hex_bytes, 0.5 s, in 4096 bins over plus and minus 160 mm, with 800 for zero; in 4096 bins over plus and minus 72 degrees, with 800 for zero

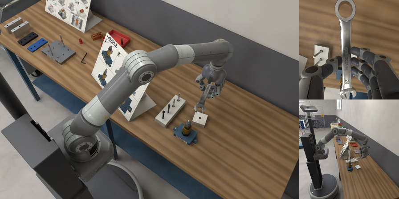R 314 1052 816, 0 100 1, 88 0 -47, 19, tips 0 -29 176, 30 11 176, 0 13 178, -30 15 178. Base. Camera 1237, 1 81 58, 100 -1 0

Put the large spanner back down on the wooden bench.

B646C5B1F7EB815414F9B800800800800800800800800800800800800800800800
